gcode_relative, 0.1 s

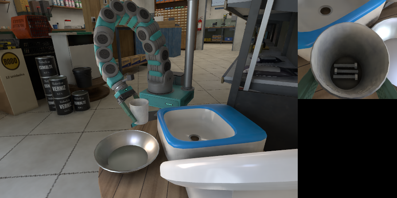R 445 109 436, 3 67 -74, 100 -8 -4, 72. Camera 983 490 775, -79 -49 -37, -52 86 -3

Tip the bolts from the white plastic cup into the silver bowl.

G91 G1 X17.4 Y9.0 Z4.9 A1.1 B3.2 C-1.7 S68.5
